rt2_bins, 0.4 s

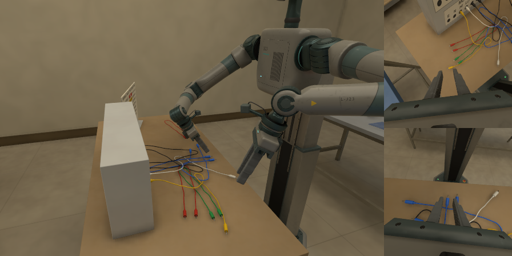R 406 -94 60, -58 6 -82, 9 100 0, 30. L 496 412 245, 29 -18 -94, -50 -86 1, 34. Base. Camera 826 902 646, -30 -87 -40, -95 32 1

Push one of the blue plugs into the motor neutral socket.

0 121 129 102 128 128 128 195 128 128 128 128 128 128 188 128 128 128
